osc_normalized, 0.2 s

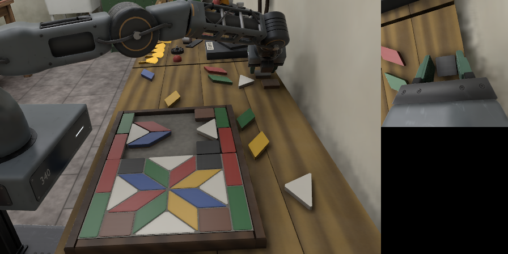R 634 418 21, -4 71 -71, 100 5 0, 49. Camera 541 -527 365, -12 86 -50, 99 10 -6

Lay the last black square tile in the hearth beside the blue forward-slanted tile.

[0.000, 0.000, -0.002, 0.000, 0.000, 0.000, -0.03]
